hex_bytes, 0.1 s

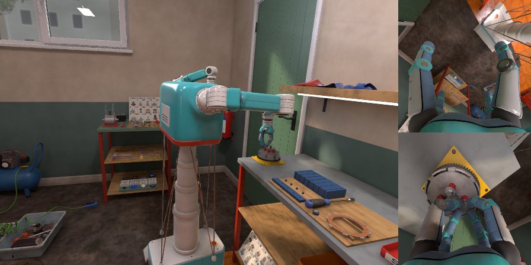R 422 380 1260, 0 100 0, -26 0 97, 16, tips 0 -15 123, 15 0 123, 0 14 123, -14 0 123. L 89 152 1601, 0 100 0, 36 0 -93, 126, tips 0 73 123, 73 0 123, 0 -73 123, -73 0 123. Base. Camera 482, 1 24 97, 100 -3 0

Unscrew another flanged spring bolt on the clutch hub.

8057FF80380280080DE04800800800800800800800800800800800800800800800800800800000800800800800800800800800800800800800800800800
